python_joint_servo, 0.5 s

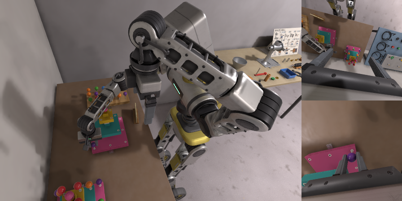R joints 73 0 -89 47 75 -82 138, 535 -20 83, -1 -6 -100, 100 0 -1, 26. L joints 166 30 -130 78 148 -112 37, 345 209 606, 0 0 -100, 0 100 0, 110. Torso joints 464. Base. Camera 451 529 962, -27 -65 -71, -95 29 9
right.servo_j([1.273, 0.008, -1.555, 0.827, 1.313, -1.432, 2.410])
right.gripper.move(0.026)
left.servo_j([2.890, 0.517, -2.271, 1.369, 2.576, -1.950, 0.638])
left.gripper.move(0.110)
torso.move(0.464)
base.move(0.000, 0.000, 0.000)

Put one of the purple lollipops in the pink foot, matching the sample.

right.servo_j([1.272, 0.006, -1.556, 0.824, 1.311, -1.431, 2.410])
right.gripper.move(0.041)
